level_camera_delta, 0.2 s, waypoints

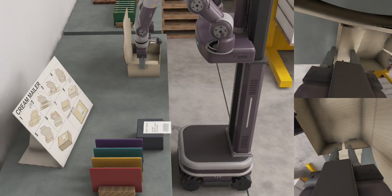R -37 1023 1968, 0 100 1, -100 0 5, 31. L -53 1025 1739, 0 99 17, 4 -17 98, 49. Base. Camera 1103, -2 58 81, 100 3 0

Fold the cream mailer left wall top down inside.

R501508500500500499503 L500505501499500499500 B500500500
